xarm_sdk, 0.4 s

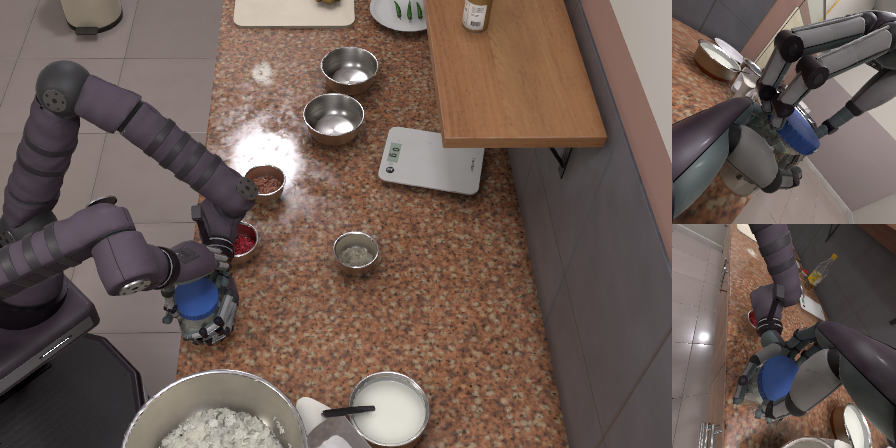R 491 286 166, 1 2 -100, -19 98 2, 68, tips 15 0 140, 22 82 140, 5 85 139, -12 82 135, -27 84 121. L 500 249 112, 13 -98 -15, -99 -13 -1, 36, tips 15 -12 139, 20 -71 139, 4 -57 140, -12 -67 134, -28 -81 120. Camera 1201 -95 1302, -44 45 -78, 72 70 1
right.set_servo_cartesian([491.5, 286.1, 166.0, 178.9, 0.6, -169.2])
right.set_gripper_position(508)
right.move_thumb(15.5, 0.1, 140.3)
right.move_index(22.5, 81.6, 140.1)
right.move_middle(5.1, 85.2, 139.5)
right.move_ring(-12.4, 82.1, 135.3)
right.move_little(-27.1, 84.1, 121.0)
left.set_servo_cartesian([500.3, 249.3, 111.9, -176.9, -81.6, -85.4])
left.set_gripper_position(271)
left.move_thumb(14.9, -12.3, 139.0)
left.move_index(20.0, -70.8, 138.8)
left.move_middle(3.7, -56.7, 140.4)
left.move_ring(-12.3, -66.9, 134.5)
left.move_little(-27.6, -81.4, 120.3)

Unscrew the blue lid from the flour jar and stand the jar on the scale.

right.set_servo_cartesian([493.0, 283.7, 166.2, 180.0, -0.1, -164.2])
right.set_gripper_position(587)
right.move_thumb(14.0, -5.9, 140.4)
right.move_index(22.8, 87.4, 140.2)
right.move_middle(5.1, 91.6, 139.5)
right.move_ring(-12.4, 88.2, 135.3)
right.move_little(-27.1, 90.3, 121.1)
left.set_servo_cartesian([497.5, 247.7, 110.5, -171.5, -80.3, -92.6])
left.set_gripper_position(168)
left.move_thumb(10.3, -29.2, 138.0)
left.move_index(21.0, -65.9, 138.9)
left.move_middle(4.1, -49.3, 137.9)
left.move_ring(-12.4, -63.4, 133.0)
left.move_little(-27.4, -78.8, 120.2)
